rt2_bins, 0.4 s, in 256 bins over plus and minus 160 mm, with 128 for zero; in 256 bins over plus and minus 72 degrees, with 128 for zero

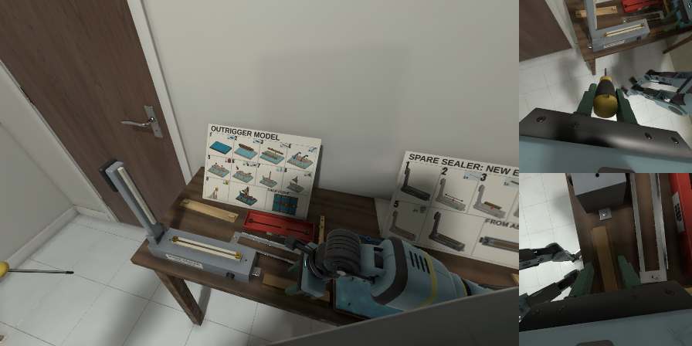R 325 -145 47, 17 37 -91, 91 -42 0, 45. L 315 390 352, 27 -39 -88, -82 -57 0, 33. Base. Head -10 41. Camera 108 -15 642, 74 -14 -66, -18 -98 0

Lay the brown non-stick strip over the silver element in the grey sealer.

0 128 128 128 128 128 128 158 128 128 128 128 128 128 255 128 128 128 128 128
